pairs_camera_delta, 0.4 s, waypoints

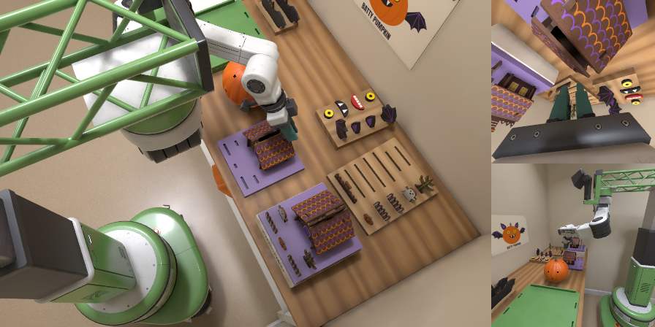R 132 -86 1013, 44 56 70, 9 -81 58, 15. Base. Camera 1076, 0 -37 -93

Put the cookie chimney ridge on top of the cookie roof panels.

position x=+76 y=+31 z=+11 rotation rx=+16.0 ry=+2.9 rz=+24.5 | base forward=+0 left=+0 turn_left=+0.0
